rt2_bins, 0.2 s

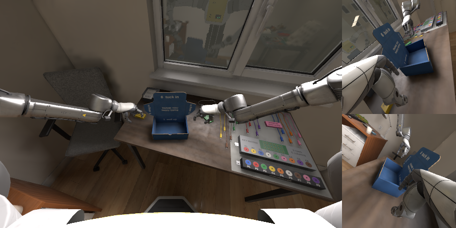R 592 -189 113, 7 19 -98, 23 95 20, 34, tips 13 17 134, 16 87 135, 7 47 79, -11 44 70. L 605 223 122, 4 -17 -99, -48 86 -16, 42, tips 12 -10 134, 16 -91 135, 6 -47 80, -11 -43 71. Base. Head 0 49. Camera 135 -1 705, 66 0 -75, 0 -100 0

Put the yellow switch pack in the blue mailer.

0 131 91 126 120 126 103 143 128 125 128 128 129 128 128 128 128 128 128 128 139 140 126 134 131 155 152 128 128 128 128 128 128 128 128 128 128 128 128 128 128 128 128 128
